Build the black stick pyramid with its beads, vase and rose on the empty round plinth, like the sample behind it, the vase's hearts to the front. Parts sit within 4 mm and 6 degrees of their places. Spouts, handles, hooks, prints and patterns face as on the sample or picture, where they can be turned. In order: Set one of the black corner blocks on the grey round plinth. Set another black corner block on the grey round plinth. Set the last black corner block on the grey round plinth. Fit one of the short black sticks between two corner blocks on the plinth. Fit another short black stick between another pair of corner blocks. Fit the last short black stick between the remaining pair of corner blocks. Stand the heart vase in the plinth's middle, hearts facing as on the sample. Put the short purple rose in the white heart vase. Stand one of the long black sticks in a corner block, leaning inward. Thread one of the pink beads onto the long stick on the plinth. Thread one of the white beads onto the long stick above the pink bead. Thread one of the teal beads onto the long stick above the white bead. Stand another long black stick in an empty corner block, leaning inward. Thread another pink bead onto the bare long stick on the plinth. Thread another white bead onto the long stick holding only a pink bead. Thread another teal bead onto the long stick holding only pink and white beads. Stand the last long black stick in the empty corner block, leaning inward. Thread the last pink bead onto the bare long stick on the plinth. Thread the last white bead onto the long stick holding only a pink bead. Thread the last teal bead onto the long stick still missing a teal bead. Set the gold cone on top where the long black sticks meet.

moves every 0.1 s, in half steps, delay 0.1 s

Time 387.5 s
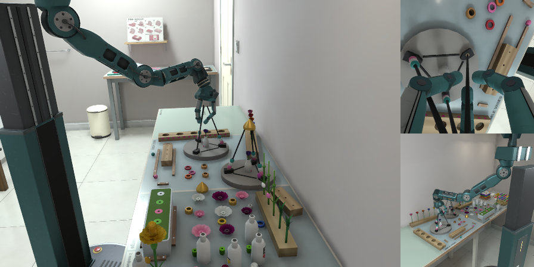C521 R501616586481594472402483510017t500483652i515509652m485508652e440559566

R500496500t500499500m499501500
R501482502t500494500i505503500m495503500
R505464504
R508440509
R509420511
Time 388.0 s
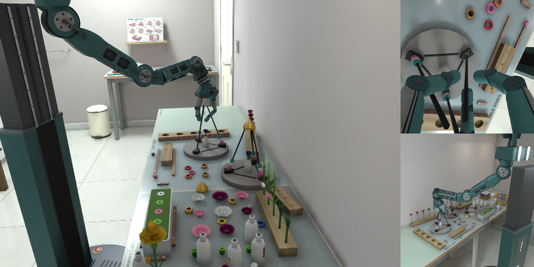C521 R501612586481594472402483510025t500479652i518510652m482510652e440558567

R508412514
R505420509503502501500
R485464477509506500500
R462514441515510498500
